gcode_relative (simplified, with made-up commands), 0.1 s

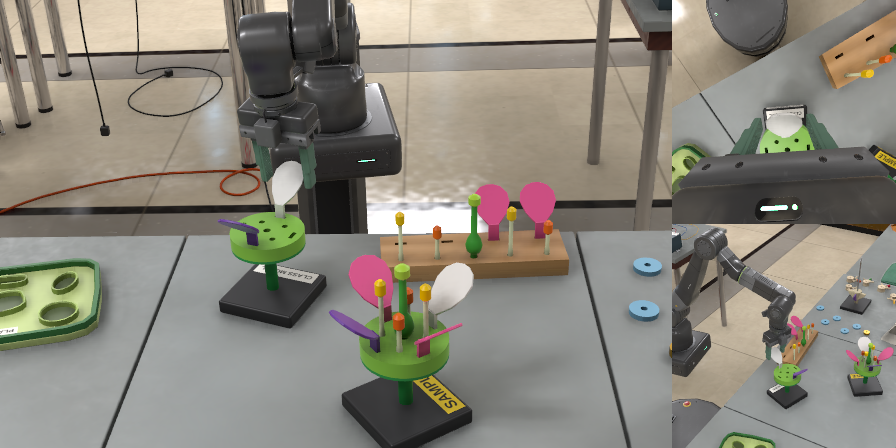R 586 -101 179, -10 7 -99, 50 86 1, 63. Camera 1963 -106 878, -87 5 -50, 9 99 -6

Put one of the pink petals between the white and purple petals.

G91 G1 X-0.1 Y-0.5 Z1.5
